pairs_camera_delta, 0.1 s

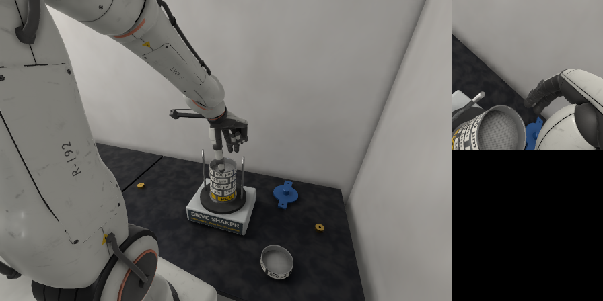R 7 21 745, 16 88 44, 31 -47 83, 115, tips 22 -2 177, 34 134 178, 9 134 178, -14 60 85, -31 57 77. Base. Camera 671, 0 -87 -50

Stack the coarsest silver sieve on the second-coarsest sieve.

position x=+24 y=+3 z=-9 rotation rx=+0.2 ry=-0.8 rz=+1.3 grip=+1 index index_x=+0 index_y=+0 index_z=+0 middle middle_x=+0 middle_y=+0 middle_z=+0 ring ring_x=+0 ring_y=-1 ring_z=+6 little little_x=+1 little_y=-1 little_z=+6 | base forward=+0 left=+0 turn_left=+0.0
